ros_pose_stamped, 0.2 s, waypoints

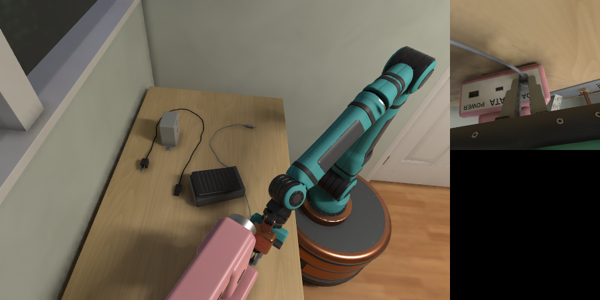R 504 470 52, 37 61 -70, -86 52 0, 13. Base. Camera 624 782 879, -2 -66 -75, -100 -4 6
pose: {position: {x: 0.5039, y: 0.4702, z: 0.0524}, orientation: {x: -0.452, y: 0.803, z: 0.191, w: 0.337}}
gripper: {position: 0.0128}
base: {forward: 0.0000, left: 0.0000, turn_left: 0.000}

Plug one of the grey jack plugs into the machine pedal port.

pose: {position: {x: 0.5041, y: 0.4696, z: 0.0519}, orientation: {x: -0.450, y: 0.804, z: 0.191, w: 0.340}}
gripper: {position: 0.0004}
base: {forward: 0.0000, left: 0.0001, turn_left: 0.000}
